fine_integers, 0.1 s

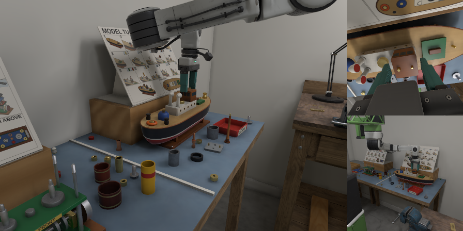R 656 -283 183, 0 0 -100, -22 -98 0, 64. Base. Camera 428 626 376, 29 -90 -32, -95 -31 3
65610,-28276,18258,-31181,3460,24,6436,0,0,0

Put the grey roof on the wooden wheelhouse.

63596,-26241,19865,-31209,3192,37,8036,9,-3,0
